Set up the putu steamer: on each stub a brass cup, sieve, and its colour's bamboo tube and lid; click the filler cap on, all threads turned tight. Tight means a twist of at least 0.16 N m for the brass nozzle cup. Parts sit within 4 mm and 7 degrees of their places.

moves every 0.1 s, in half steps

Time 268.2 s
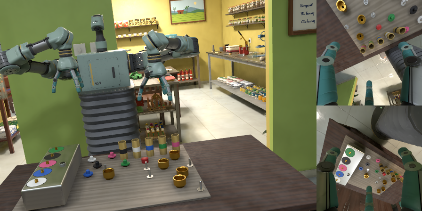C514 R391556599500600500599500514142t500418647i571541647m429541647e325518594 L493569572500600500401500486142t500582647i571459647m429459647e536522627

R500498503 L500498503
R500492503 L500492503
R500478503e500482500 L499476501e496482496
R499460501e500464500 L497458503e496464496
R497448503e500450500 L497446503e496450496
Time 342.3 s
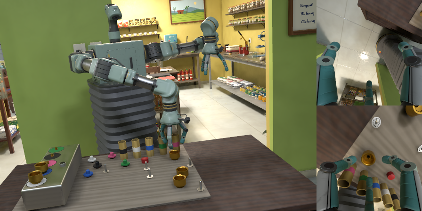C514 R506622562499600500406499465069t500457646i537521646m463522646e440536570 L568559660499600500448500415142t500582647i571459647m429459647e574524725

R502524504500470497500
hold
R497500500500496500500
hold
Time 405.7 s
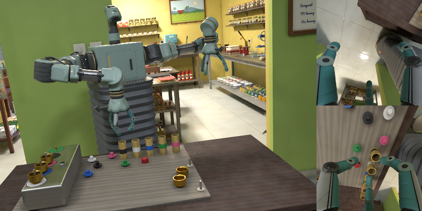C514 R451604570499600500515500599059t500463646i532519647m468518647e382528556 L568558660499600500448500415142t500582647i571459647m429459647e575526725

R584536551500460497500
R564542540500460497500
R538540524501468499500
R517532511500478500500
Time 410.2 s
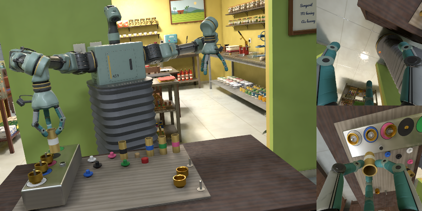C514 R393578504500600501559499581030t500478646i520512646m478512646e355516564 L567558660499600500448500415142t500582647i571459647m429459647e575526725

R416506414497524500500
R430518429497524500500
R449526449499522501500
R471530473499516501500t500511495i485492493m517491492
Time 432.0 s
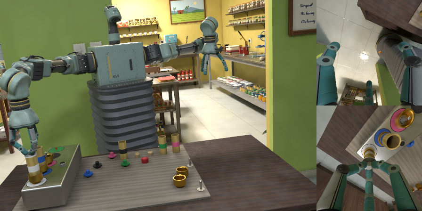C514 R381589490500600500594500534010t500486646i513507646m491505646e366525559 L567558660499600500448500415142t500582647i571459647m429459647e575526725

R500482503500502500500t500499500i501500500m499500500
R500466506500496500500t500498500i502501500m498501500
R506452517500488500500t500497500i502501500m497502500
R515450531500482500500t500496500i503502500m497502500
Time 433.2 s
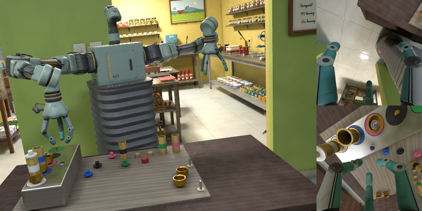C514 R400591518499600500574500567038t500473646i523514646m477514647e349522566 L567558660499600500448500415142t500582647i571459647m429459647e575526725

R555572587501466499500
R551582580500466500500
R542592566500466500500
R534600554501466499500
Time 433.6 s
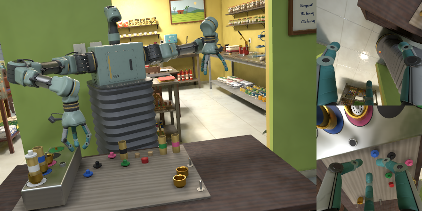C514 R410606532499600500559501581038t500473646i524514646m476514647e350529565 L567558660499600500448500415142t500582647i571459647m429459647e575526725

R523596537501466499500
R512586525500466497500e522538491
R505564513499472499500
R500544506499482499500
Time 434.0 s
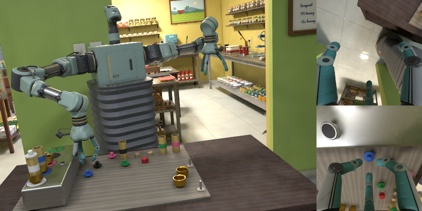C514 R413622537500600500541500591038t500473646i524514646m476514647e353536563 L567558660499600500448500415142t500582647i571459647m429459647e575526725

R497524503500490500500
R499510501
hold
hold
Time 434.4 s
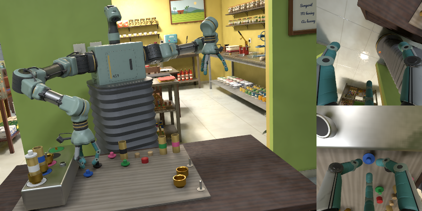C514 R413625538500600500537500593038t500473646i524514646m476514647e354537563 L567559660499600500448500415142t500582647i571459647m429459647e575526725

hold
hold
hold
R497496500
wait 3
R499510499t500504500i496498500m504497500
R499522499
R499532499t500504500i496498500m505497500
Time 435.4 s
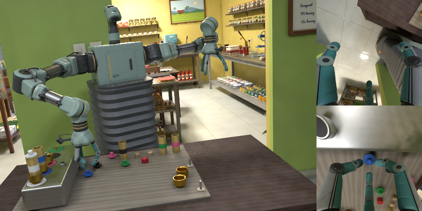C514 R413626537500600500537500593035t500475646i522513647m478513647e355538563 L567558660499600500448500415142t500582647i571459647m429459647e575526725

R500532500t500504500i496498500m505497500
R499528501t500504500i496498500m505498500
R499520501t500504500i496497500m505497500
Rt500504501i496497500m505497500
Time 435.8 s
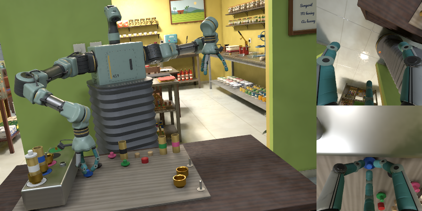C514 R413632537500600500537500593022t500480646i517510647m484509647e356541563 L567558660499600500448500415142t500582647i571459647m429459647e575526725

Rt500504501i496497500m505497500
Rt500505500i496498500m505497500
Rt500506500i495498500m505497500
Rt500502499i499500499m502499499
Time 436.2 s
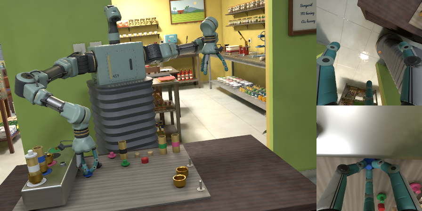C514 R413633537500600500537500593013t500485647i514508647m489507648e356542563 L567558660499600500448500415142t500582647i571459647m429459647e575526725

Rt500504497i494496496m506496496
R496482502500502500500t500508495i489493493m512493492
R496462502500506500500t500511495i486492492m514492491
R494430497500510500500
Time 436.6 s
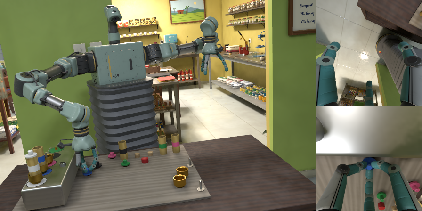C514 R413630537500600500538500592011t500486646i513507646m490506646e355540563 L567558660499600500448500415142t500582647i571459647m429459647e575526725

R491406495500514500500
R483388489500516500500
R472382483500518500500
R461384472500518500500
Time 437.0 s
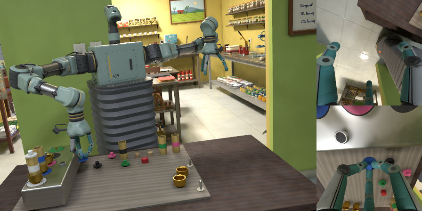C514 R411615535500600500546500589010t500486646i513507646m490506646e350532565 L567558660499600500448500415142t500582647i571459647m429459647e575526725

R452388464500518500500
R440398455500518500500
R432406450500518500500
R423416445500516500500e479462516
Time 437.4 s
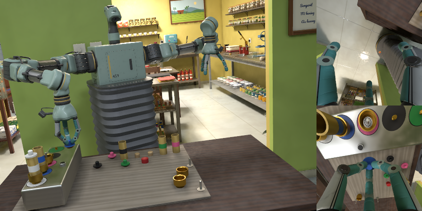C514 R401594527500600500556500583010t500486646i513507646m490506646e344524568 L567558660499600500448500415142t500582647i571459647m429459647e575526725

R419424441500516500500e486466512
R417432436500518500500e495466509
R419442438500518500500e500478503
R427464446500518500500e506490497
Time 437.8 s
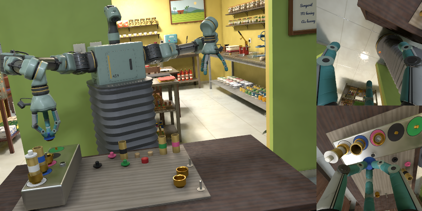C514 R389583517500600500564500577010t500486646i513507646m490506646e342518571 L567558660499600500448500415142t500582647i571459647m429459647e575526725

R442486457499516501500e508500494
R462506473499514501500e510504493
R481518488
R493514499500506500500
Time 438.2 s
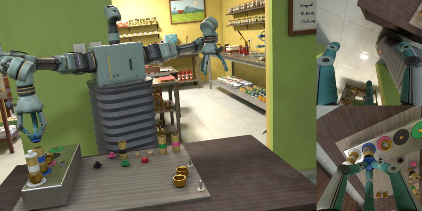C514 R379582510500600500571500570010t500486646i513507646m490506646e342518570 L567558660499600500448500415142t500582647i571459647m429459647e575526725

R499508501500502500500
hold
hold
hold
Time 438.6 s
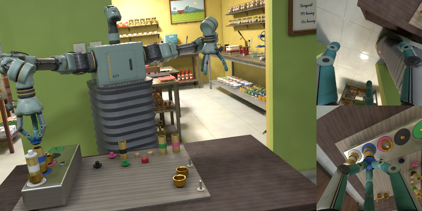C514 R379583510500600500572500570010t500486646i513507646m490506646e342519570 L567558660499600500448500415142t500582647i571459647m429459647e575526725

R499506501
R500514500i486492492m513494493
R500520500
R500522500
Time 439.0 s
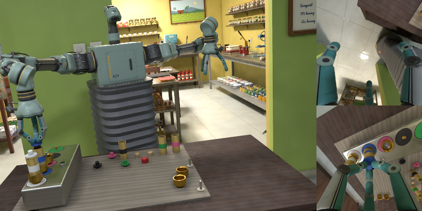C514 R379586509500600500572500570010t500486646i513507646m490506646e342520570 L567558660499600500448500415142t500582647i571459647m429459647e575526725

R499520501
R499516501
hold
hold
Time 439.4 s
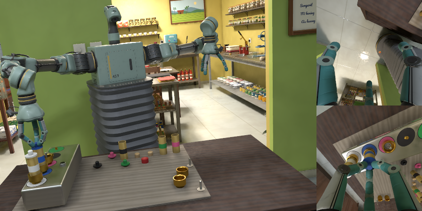C514 R379589509500600500572500570010t500487646i513507646m490506646e343522570 L567558660499600500448500415142t500582647i571459647m429459647e575526725

hold
R499498504500504500500t500507497i489494495m510495495
R499496504500506500500t500502499i496498498m503498498
R497484503500502500500t500499500i501500500m499500500
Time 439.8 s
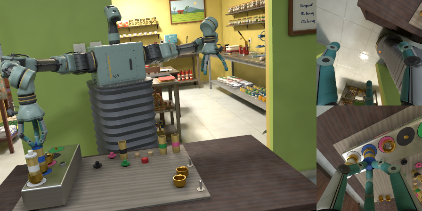C514 R379589509500600500573500568012t500486646i513508646m490507646e342522570 L567558660499600500448500415142t500582647i571459647m429459647e575526725

R499468501500496500500t500498500i502501500m498501500
R499448501t500497500i503502500m497502500
R500438503t500496500i503502500m497502500
R500444503t500489500i509506500m489506500
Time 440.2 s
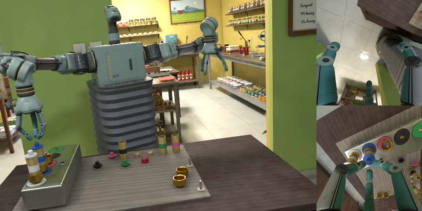C514 R379580509500600500572500570020t500482647i517510647m486508646e342518570 L567558660499600500448500415142t500582647i571459647m429459647e575526725

R500458503i508504500
R499476501i506503500m491505500
hold
Rt500499500i501501500m498501500
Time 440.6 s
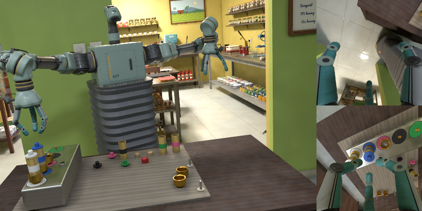C514 R379577509500600500572500570038t500473647i524513647m476514647e343516570 L567558660499600500448500415142t500582647i571459647m429459647e575526725

hold
hold
B501503501
B505510504
B510521509
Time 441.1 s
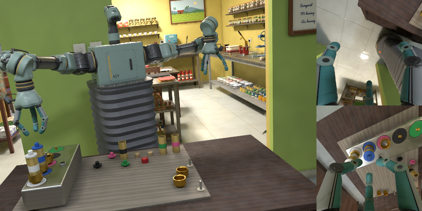C514 R380577509501600500571499570039t500473647i524514647m476514647e345516570 L568558660500600500448500415142t500582647i571459647m429459647e576526725

L509502503500500500500 B516532513
L516506504 B520542517
B523550520
B525555523
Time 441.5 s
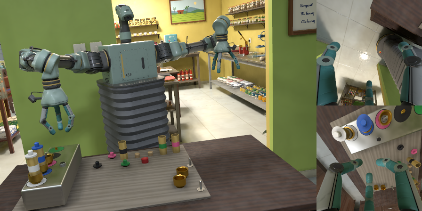C514 R409577507500600501568500573039t500473647i524514647m476514647e370516566 L589559667500600500452500412142t500582647i571459647m429459647e593526733

B527558524
B527559524
R494498503 B526557523
B524552522
